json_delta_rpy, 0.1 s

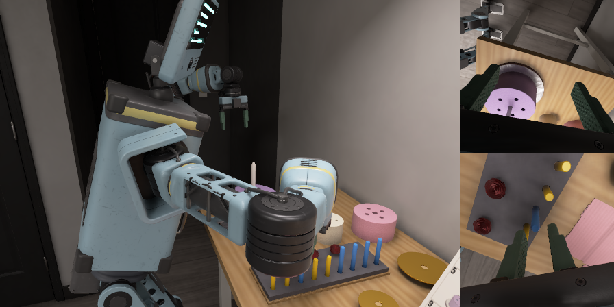R 343 -343 987, 1 0 -100, 59 -81 0, 26. L 406 284 1155, 0 -15 -99, 100 0 0, 90. Base. Camera -67 -913 1478, 33 88 -33, 93 -36 -1

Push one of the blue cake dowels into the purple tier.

{"right": {"position": {"x": 0.2, "y": 1.2, "z": -6.5}}}
